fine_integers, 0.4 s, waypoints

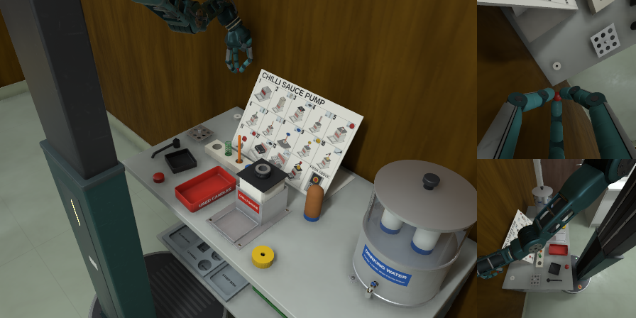R 585 178 224, 0 0 -100, -49 87 0, 11, tips 0 -13 152, 13 7 152, -12 7 152. Base. Camera -382 -836 907, 54 56 -62, 72 -69 1
58538,17816,22441,-7929,30347,21,1057,0,-1270,15215,1269,732,15183,-1161,670,15176,0,0,0

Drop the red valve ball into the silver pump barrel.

50243,6312,24596,-6709,30695,23,0,0,-482,14826,268,32,14583,-269,175,14687,-2,0,0
